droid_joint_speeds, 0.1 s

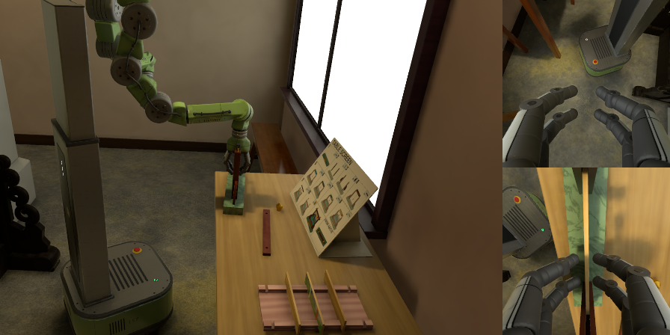R joints 21 -17 42 69 141 116 155, 422 -324 115, 0 0 -100, 83 -56 0, 18, tips 18 -17 147, 18 17 147, -18 17 147, -18 -17 146. L joints 51 15 38 30 130 148 50, 352 464 157, -17 -49 -85, -94 34 -1, 24, tips 19 20 146, 18 -20 147, -18 -20 146, -18 20 147. Torso joints 840. Base. Camera -404 -1558 842, 53 73 -43, 83 -55 8

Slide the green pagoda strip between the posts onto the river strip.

[0.00, -0.09, 0.21, 0.09, -0.18, 0.31, -0.18, 0.82, 0.000, 0.000, 0.000, 0.000, 0.000, 0.000, 0.000, 0.000, 0.000, 0.000, 0.000, 0.000, 0.00, 0.00, 0.00, 0.00, 0.00, 0.00, 0.00, 0.81, 0.000, 0.000, 0.000, 0.000, 0.000, 0.000, 0.000, 0.000, 0.000, 0.000, 0.000, 0.000, 0.000, 0.000, 0.000, 0.00]
